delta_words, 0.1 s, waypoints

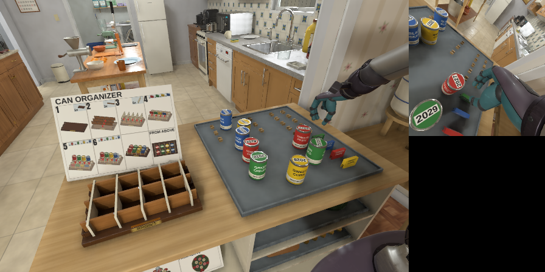R 415 398 660, 0 100 0, -32 0 95, 26, tips 15 26 124, 24 67 125, 6 68 125, -10 40 66, -22 39 59. Base. Camera 528, -3 57 82, 100 5 0

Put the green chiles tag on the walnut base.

R right 22 down 14 away 11 cw 1 close 1t500500500i500501500m500500500r500500499l500501501 B500500500
